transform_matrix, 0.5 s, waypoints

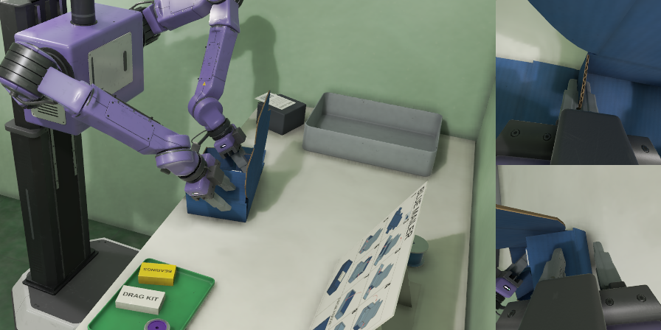R 550 -172 854, 39 54 -75, 19 -84 -51, 44. L 502 89 783, 59 15 -79, 24 -97 0, 6. Base. Camera 1028 -1306 1670, -30 81 -51, 92 39 7
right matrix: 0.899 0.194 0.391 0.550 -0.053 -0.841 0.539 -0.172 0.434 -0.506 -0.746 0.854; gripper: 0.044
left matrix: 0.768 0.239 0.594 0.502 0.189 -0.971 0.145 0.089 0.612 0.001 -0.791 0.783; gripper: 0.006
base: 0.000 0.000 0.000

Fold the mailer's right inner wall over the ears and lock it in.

right matrix: 0.888 0.216 0.406 0.539 0.013 -0.895 0.447 -0.121 0.460 -0.391 -0.797 0.831
left matrix: 0.765 0.242 0.597 0.503 0.192 -0.970 0.147 0.091 0.615 0.002 -0.789 0.776; gripper: 0.000
